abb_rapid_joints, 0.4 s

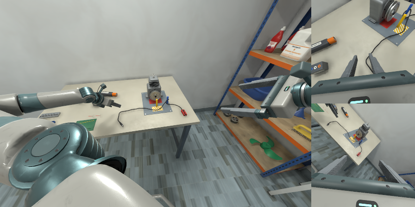R joints 69 25 -41 122 -108 87 -10, 580 20 375, 37 67 -64, 91 -13 39, 128. L joints 93 116 -114 121 57 -38 -146, 389 669 94, 60 15 -79, 24 -97 0, 46. Torso joints 713. Camera 118 56 645, 57 47 -67, 64 -77 0
T_ROB_R: MoveAbsJ [69.2,24.8,-41.2,122.2,-108.4,87.1,-9.9], vmax, fine, tool0;
T_ROB_R: g_MoveTo 128.0;
T_ROB_L: MoveAbsJ [92.5,115.7,-113.7,120.8,56.6,-38.0,-146.2], vmax, fine, tool0;
T_ROB_L: g_MoveTo 45.7;
Set_torso [712.8];

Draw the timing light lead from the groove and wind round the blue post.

T_ROB_R: MoveAbsJ [69.4,24.7,-41.2,122.1,-108.4,87.1,-9.8], vmax, fine, tool0;
T_ROB_L: MoveAbsJ [89.9,117.3,-103.6,123.0,64.5,-43.5,-150.6], vmax, fine, tool0;
Set_torso [711.4];
